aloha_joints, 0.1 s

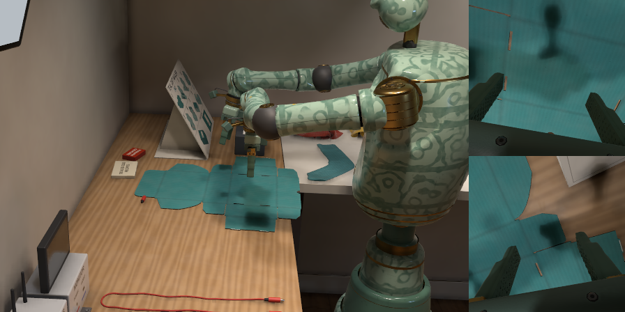R joints 71 23 -66 61 94 -94 56, 618 -174 107, 17 13 -98, 11 -99 -11, 69. L joints 81 11 -92 82 109 -102 118, 467 13 101, 0 1 -100, 26 -97 -1, 101. Torso joints 401. Base. Camera -39 1783 874, 28 -88 -37, -95 -32 4
[1.405, 0.193, -1.598, 1.429, 1.896, -1.782, 2.063, 0.92, 1.246, 0.394, -1.159, 1.059, 1.638, -1.648, 0.980, 0.63, 0.401, 0.000, 0.000, 0.000]

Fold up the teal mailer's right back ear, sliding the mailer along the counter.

[1.315, 0.163, -1.612, 1.344, 1.788, -1.706, 1.990, 0.92, 1.188, 0.329, -1.159, 0.923, 1.556, -1.529, 0.858, 0.63, 0.400, 0.000, 0.000, 0.000]
